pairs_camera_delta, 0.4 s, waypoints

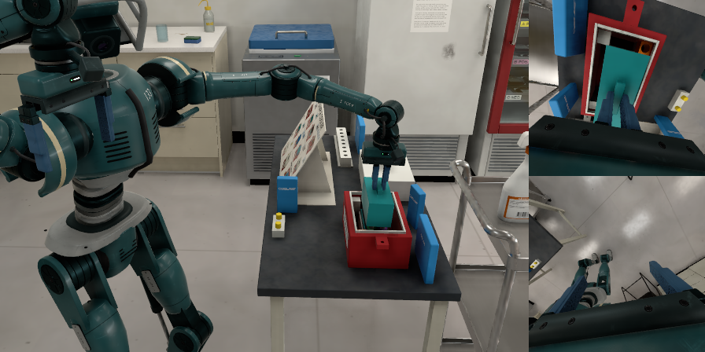R -276 -43 767, 2 89 46, -50 41 -76, 110. L 315 24 1433, -2 88 48, -100 -5 5, 13. Base. Camera 880, -2 -89 -46

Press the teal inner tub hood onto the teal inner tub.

R: position x=+0 y=+1 z=+0 | L: position x=+2 y=+13 z=+6 rotation rx=+0.2 ry=+0.0 rz=-0.1 grip=-13 | base forward=+0 left=+0 turn_left=+0.0
